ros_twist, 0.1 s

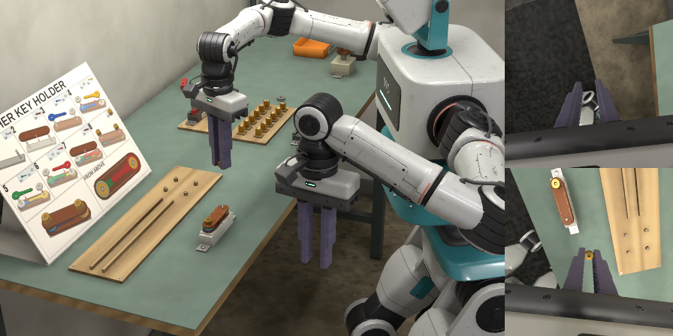R 491 -42 118, 0 0 -100, 63 -78 0, 15. L 355 408 162, 0 0 -100, 82 -58 0, 25. Base. Camera 542 1565 963, -6 -88 -47, -100 9 -3

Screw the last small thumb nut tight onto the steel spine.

right_twist: {linear: {x: 0.005, y: 0.120, z: 0.000}, angular: {x: 0.00, y: 0.00, z: 0.04}}
right_gripper: {position: 0.000}
left_twist: {linear: {x: 0.000, y: 0.000, z: 0.000}, angular: {x: 0.00, y: 0.00, z: 0.00}}
left_gripper: {position: 0.025}
cmd_vel: {linear: {x: 0.000, y: 0.000}, angular: {z: 0.00}}
